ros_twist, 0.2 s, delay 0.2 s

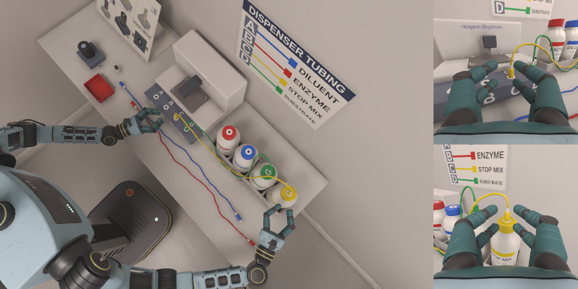R 564 -536 249, 96 29 6, 28 -96 7, 24, tips 19 -20 131, 19 20 131, -19 21 131, -19 -20 131. L 533 80 99, 89 -45 6, -45 -90 -3, 24, tips 18 20 131, 19 -20 131, -19 -22 131, -19 20 131. Base. Camera 393 -377 1197, 19 17 -97, 67 -74 1

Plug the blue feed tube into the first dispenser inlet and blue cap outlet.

right_twist: {linear: {x: -0.071, y: 0.038, z: -0.024}, angular: {x: -0.59, y: 0.57, z: 0.36}}
right_gripper: {position: 0.024}
right_thumb: {thumb_x: 0.000, thumb_y: 0.000, thumb_z: 0.000}
right_index: {index_x: 0.000, index_y: 0.000, index_z: 0.000}
right_middle: {middle_x: 0.000, middle_y: 0.000, middle_z: 0.000}
right_ring: {ring_x: 0.000, ring_y: 0.000, ring_z: 0.000}
left_twist: {linear: {x: -0.010, y: 0.127, z: 0.055}, angular: {x: 0.75, y: 0.43, z: -0.42}}
left_gripper: {position: 0.024}
left_thumb: {thumb_x: 0.000, thumb_y: 0.000, thumb_z: 0.000}
left_index: {index_x: 0.000, index_y: 0.000, index_z: 0.000}
left_middle: {middle_x: 0.000, middle_y: 0.000, middle_z: 0.000}
left_ring: {ring_x: 0.000, ring_y: 0.000, ring_z: 0.000}
cmd_vel: {linear: {x: 0.000, y: 0.000}, angular: {z: 0.00}}
